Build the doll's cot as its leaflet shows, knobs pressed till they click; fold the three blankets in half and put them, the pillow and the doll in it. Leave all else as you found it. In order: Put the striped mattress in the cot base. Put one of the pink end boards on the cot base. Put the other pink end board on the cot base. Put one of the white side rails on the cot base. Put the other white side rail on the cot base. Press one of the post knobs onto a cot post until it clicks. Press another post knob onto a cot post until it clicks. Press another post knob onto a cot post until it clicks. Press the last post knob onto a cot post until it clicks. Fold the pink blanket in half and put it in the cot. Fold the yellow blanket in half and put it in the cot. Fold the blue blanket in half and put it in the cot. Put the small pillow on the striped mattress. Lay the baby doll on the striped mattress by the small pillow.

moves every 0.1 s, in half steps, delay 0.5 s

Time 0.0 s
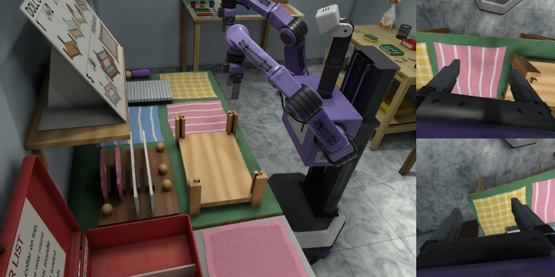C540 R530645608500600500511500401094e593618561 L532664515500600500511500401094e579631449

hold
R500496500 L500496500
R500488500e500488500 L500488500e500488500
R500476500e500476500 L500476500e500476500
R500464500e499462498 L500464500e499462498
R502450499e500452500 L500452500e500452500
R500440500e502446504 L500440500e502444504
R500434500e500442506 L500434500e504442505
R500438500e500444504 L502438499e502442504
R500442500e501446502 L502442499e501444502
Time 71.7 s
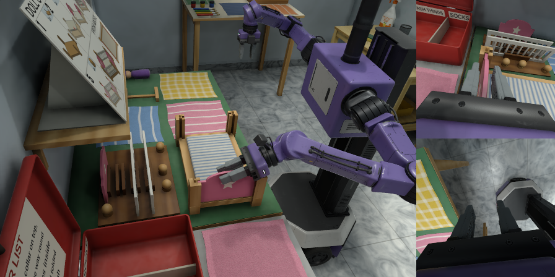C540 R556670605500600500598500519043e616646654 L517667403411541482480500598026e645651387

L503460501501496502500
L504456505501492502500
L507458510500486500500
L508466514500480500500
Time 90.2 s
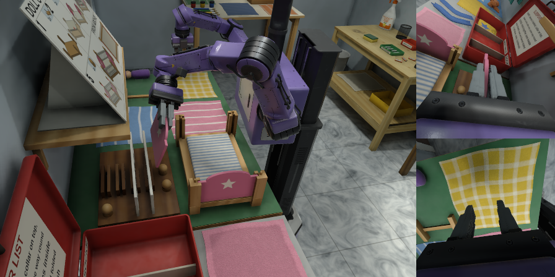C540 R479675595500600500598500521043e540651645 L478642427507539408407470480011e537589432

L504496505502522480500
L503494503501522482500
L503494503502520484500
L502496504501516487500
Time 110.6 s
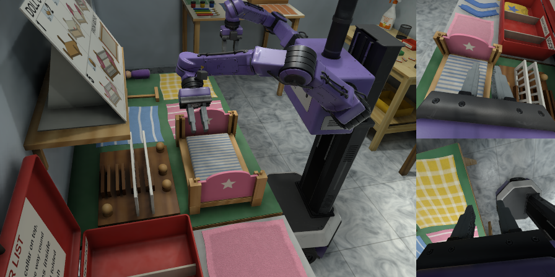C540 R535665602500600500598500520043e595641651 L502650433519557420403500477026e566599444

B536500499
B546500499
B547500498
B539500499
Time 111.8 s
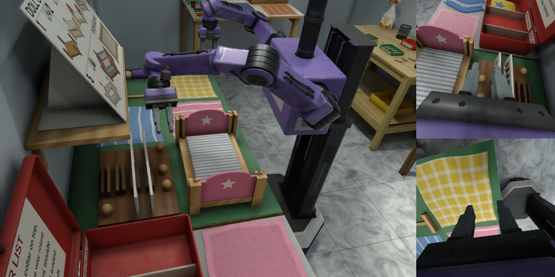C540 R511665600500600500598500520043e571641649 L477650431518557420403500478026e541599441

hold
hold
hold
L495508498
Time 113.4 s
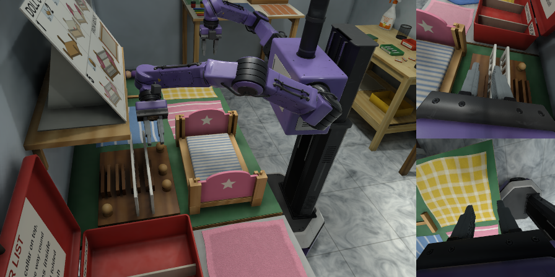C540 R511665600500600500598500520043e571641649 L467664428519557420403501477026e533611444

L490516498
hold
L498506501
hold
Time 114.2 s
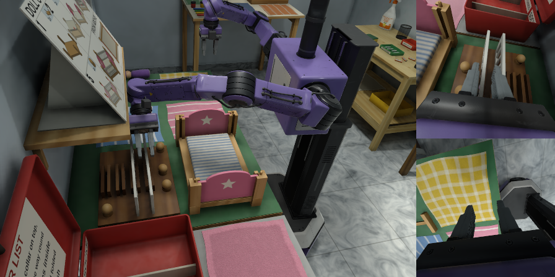C540 R511665600500600500598500520043e571641649 L461673427518557420403500478026e529621447

hold
L500504500
L500508500
L500514500
L502518499
L502522499
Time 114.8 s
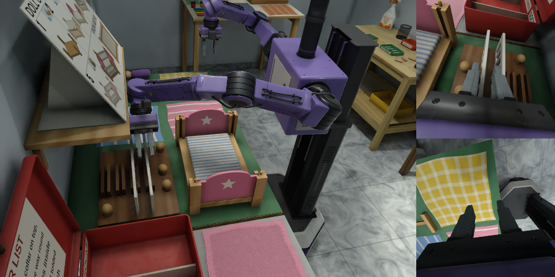C540 R511665600500600500598500520043e571641649 L461673427519557420403500477026e529622447

L502522499
L500520500
L500516500
hold
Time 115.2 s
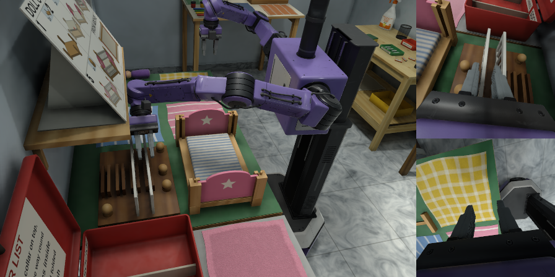C540 R511665600500600500598500520043e571641649 L461676427519557420403500477026e528623447

hold
hold
hold
L500500500501500502474
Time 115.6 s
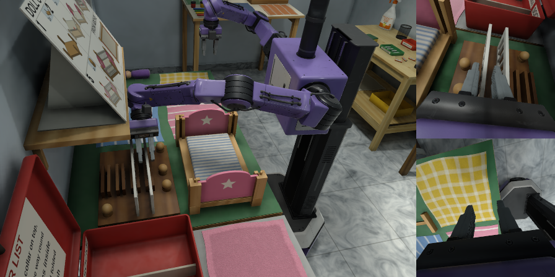C540 R511665600500600500598500520043e571641649 L461679427519557420403500477026e528625447

L501500502
hold
hold
L500500500
hold
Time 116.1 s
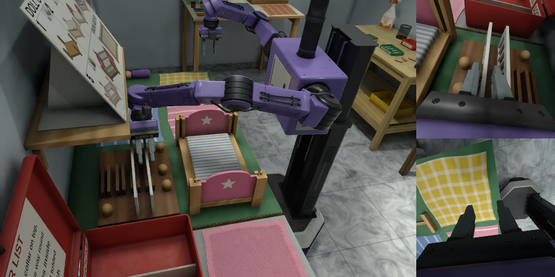C540 R511665600500600500598500520043e571641649 L461679427519557420403500477025e528625447

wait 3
L500496500
L500492500
L500484500
L500480500
L500476500
L500476500
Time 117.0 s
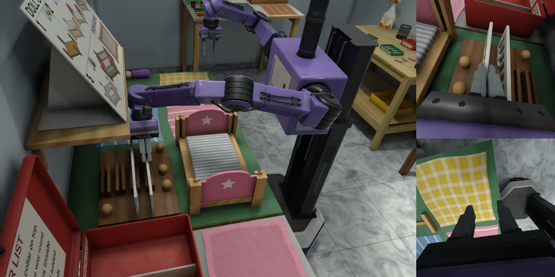C540 R511665600500600500598500520043e571641649 L461679427519558420403500477007e528625446

L499476498
L499476498
L500478500
L500482500
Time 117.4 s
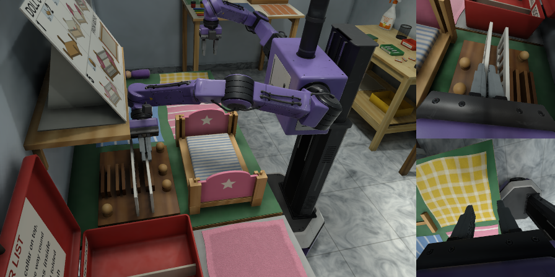C540 R511665600500600500598500520043e571641649 L461677427519558421403500477007e528623447

hold
L500496500499502498500
hold
hold
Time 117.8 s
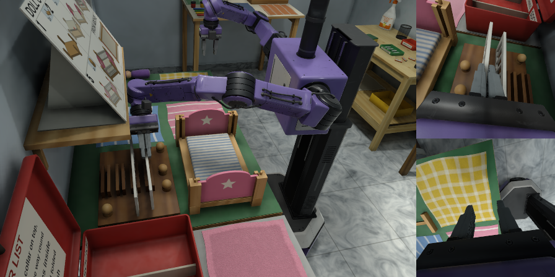C540 R511665600500600500598500520043e571641649 L461673427519558421403500477007e529621447

hold
L504492500
L512486502
L519474505
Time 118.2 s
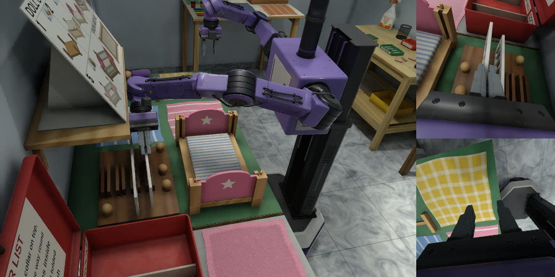C540 R511665600500600500598500520043e571641649 L461671427518557420403500478007e529620447

L525464509
L531452511
L535440511
L538432512500500500500
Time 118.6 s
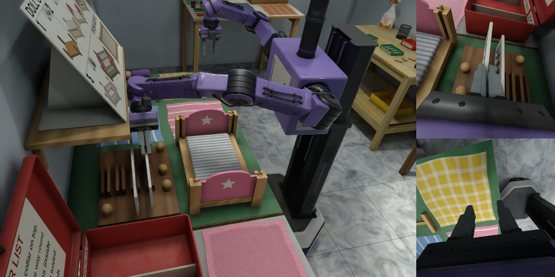C540 R511665600500600500598500520043e571641649 L462670427518557420402500478007e530619447

L540428511
L540426511500502500500
L541426511
L547432513500502500500
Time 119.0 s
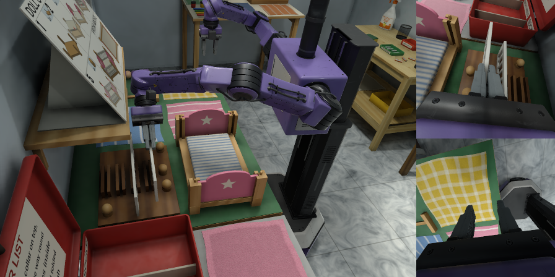C540 R511665600500600500598500520043e571641649 L466663429518557420402500478007e533612444

L554442514
L561452516
L569462519500500500500
L578474519
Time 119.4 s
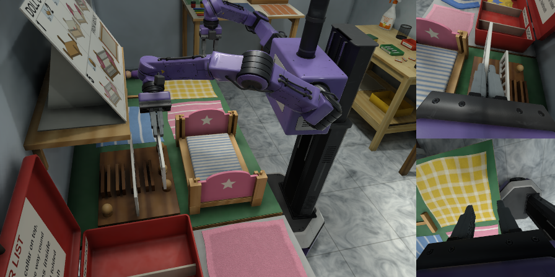C540 R511665600500600500598500520043e571641649 L473651430517557420402500479007e539602443

L585482521
L589486521
L592490522
L594494523
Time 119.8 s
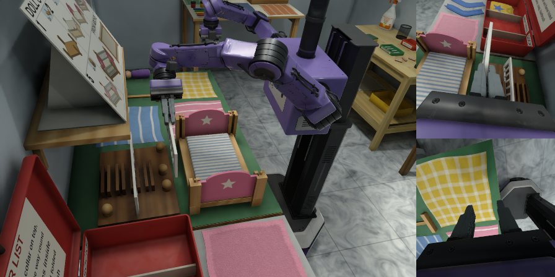C540 R511665600500600500598500520043e571641649 L482643433516557420402499480007e547593441

L598496521
L600498521
L603498522
L601500523
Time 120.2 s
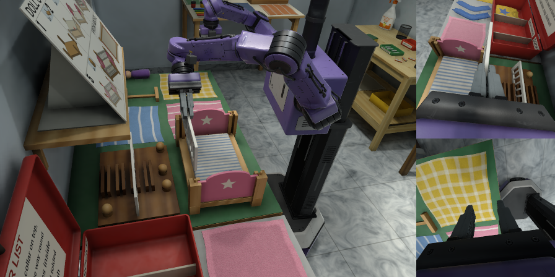C540 R511665600500600500598500520043e571641649 L499640437516558420402499480007e556586436

L598502521
L591506520
L584510519
L573514515
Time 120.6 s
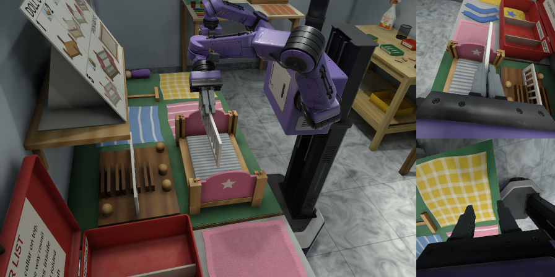C540 R511665600500600500598500520043e571641649 L515639440515558420402499481007e565582432

L562516513
L550520511
L539522510e501504493
L526520506e499502498
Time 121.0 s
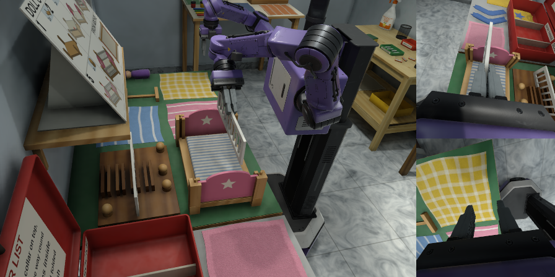C540 R511665600500600500598500520043e571641649 L529640443516557420402499481007e572580428

L517518504e498500501
L510514502
L504510500
L502506499
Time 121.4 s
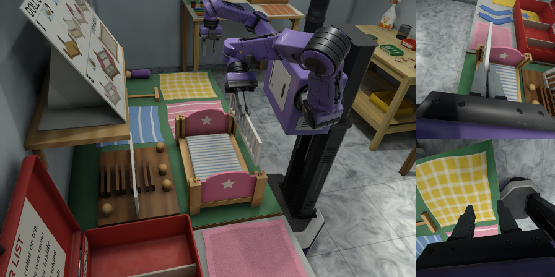C540 R511665600500600500598500520043e571641649 L539644445516557420402499480007e574581425

hold
hold
hold
L500502500
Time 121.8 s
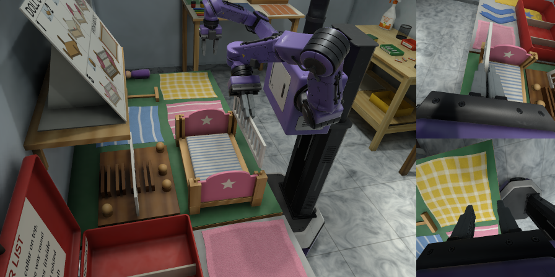C540 R511665600500600500598500520043e571641649 L540646445516557420402500480007e574581425

L500504500
L500504500
L500506500
L500506500500502500500
L500506500
L500504500
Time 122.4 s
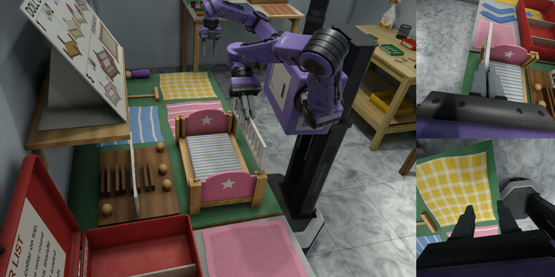C540 R511665600500600500598500520043e571641649 L540646445516558420402500480007e573581424

L500504500
hold
hold
hold
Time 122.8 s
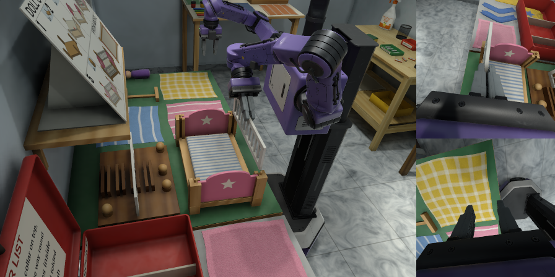C540 R511665600500600500598500520043e571641649 L540647445516557420402500480007e572582424

L500500500
L500502500
hold
L500504500
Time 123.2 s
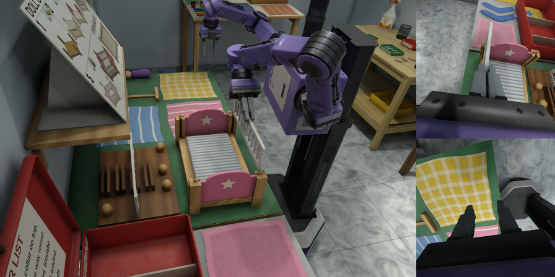C540 R511665600500600500598500520043e571641649 L540648445516558420402500481007e572582424

L500504500499500498500
hold
L500504500
hold
L501504497
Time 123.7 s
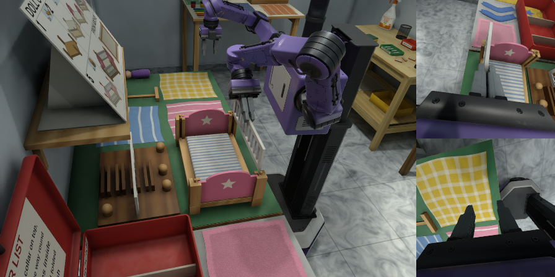C540 R511665600500600500598500520043e571641649 L540649445516558420402500481007e571582424

L500498500
L500498500
hold
hold
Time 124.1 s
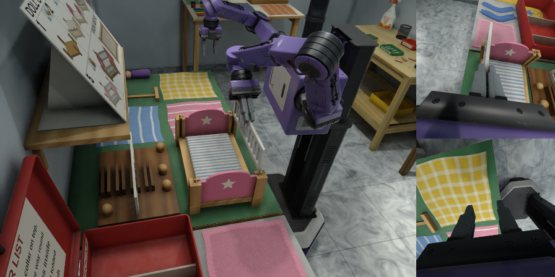C540 R511665600500600500598500520043e571641649 L540649445516557420402500481007e571583424

hold
hold
L500500500
L500502500
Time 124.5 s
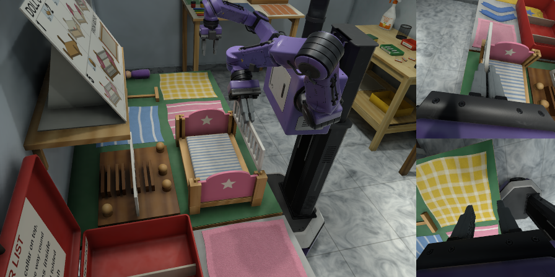C540 R511665600500600500598500520043e571641649 L540649445516557419402500481007e571583424

hold
L500502500
L500502500
hold
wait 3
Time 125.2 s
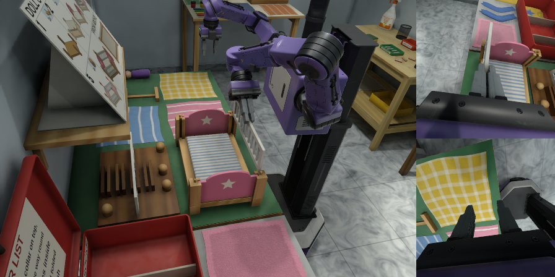C540 R511665600500600500598500520043e571641649 L540649445516557419402500481007e570583424

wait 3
L500502500
L500504500
L500506500
L500506500501498502500
L502506499
L503506501
L501506502
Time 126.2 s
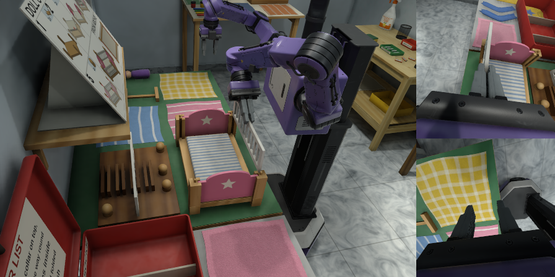C540 R511665600500600500598500520043e571641649 L540650445516557420402500481007e570583424

L500508500
L500510500
L500512500
L500514500
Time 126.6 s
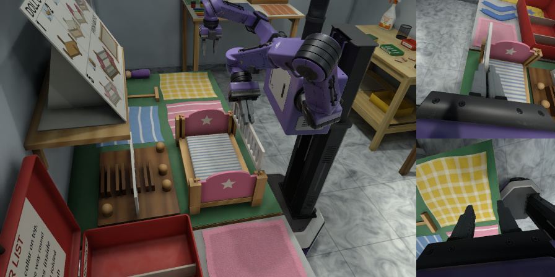C540 R511665600500600500598500520043e571641649 L540651445516558420402500480007e569584423

L500516500
L500514500
L500514500e493502503
L500514500e495500504
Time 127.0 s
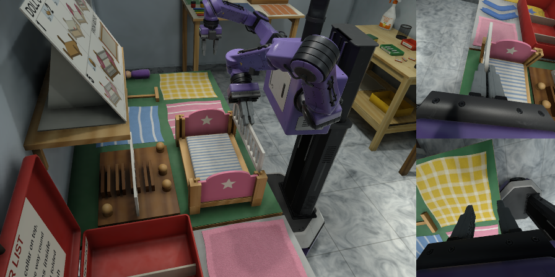C540 R511665600500600500598500520043e571641649 L540652445516557420402500480007e568585423

L501514502e495500504
L501514502e492504501
L500514500e491506499
L500514500
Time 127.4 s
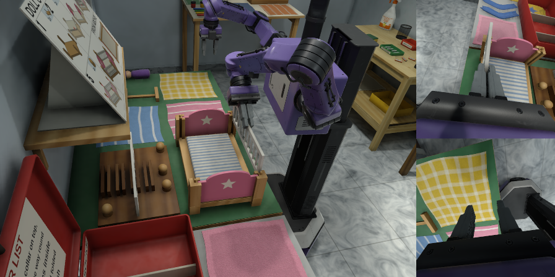C540 R511665600500600500598500520043e571641649 L540655445516557420402500480007e566586422

L500514500
L500514500
L500514500
L500514500
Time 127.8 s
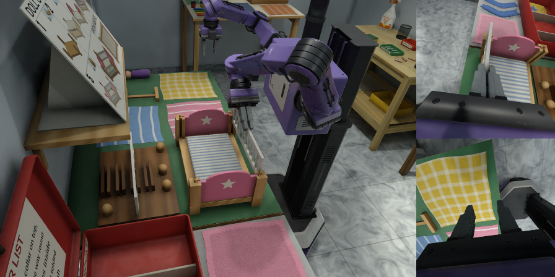C540 R511665600500600500598500520043e571641649 L540657445516557420402500480007e564587423

L500514500
L501514502
L501514502
L500514500
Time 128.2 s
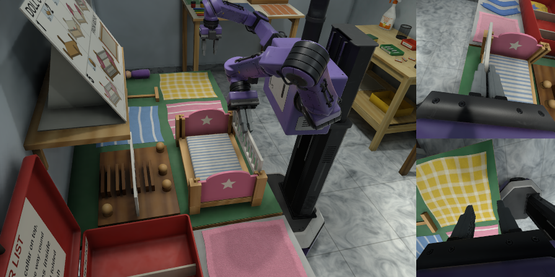C540 R511665600500600500598500520043e571641649 L540660445516557420402500480007e562588422

L498514501
L498514501
L500514500
L501514502
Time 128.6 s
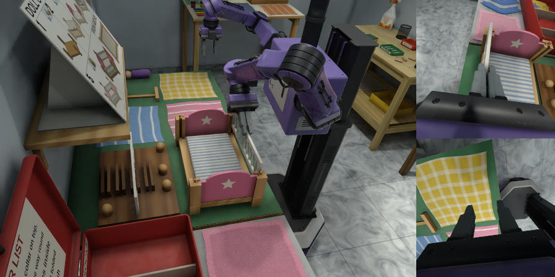C540 R511665600500600500598500520043e571641649 L540662445516557420402500480007e560590422

L501514502
L501514502
L500514500502500499500
L500514500
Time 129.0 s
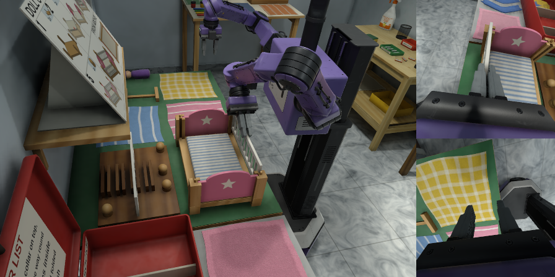C540 R511665600500600500598500520043e571641649 L540665445516557420402500480007e558591422

L498514501
L499512503
L499510503
hold
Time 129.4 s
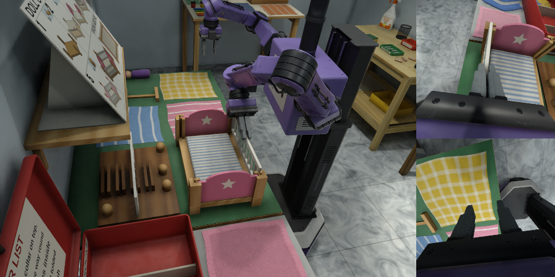C540 R511665600500600500598500520043e571641649 L540667445516557420402500480007e557593421

L501504502
L501504502
L501504502
L499504503
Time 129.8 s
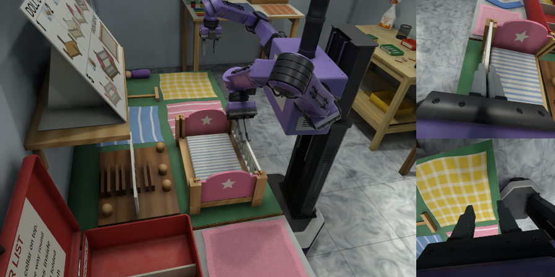C540 R511665600500600500598500520043e571641649 L540669445517558420402500480007e555595421

L499504503
L499504503
L499504503
L499504503
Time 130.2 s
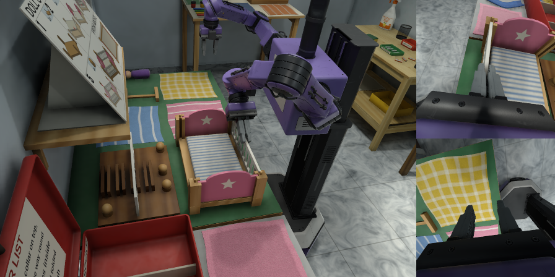C540 R511665600500600500598500520043e571641649 L540670445516558420402500480007e554595421

hold
L499504503
L500500500500500500500
hold
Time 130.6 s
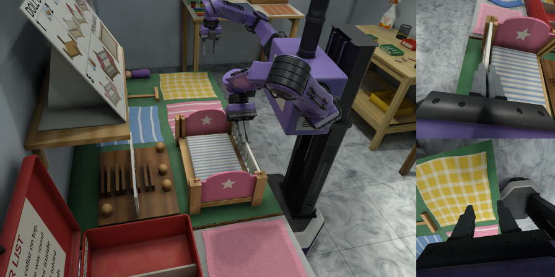C540 R511665600500600500598500520043e571641649 L540671445517558420402500480007e554596421

hold
hold
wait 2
L500500500500500500519
hold
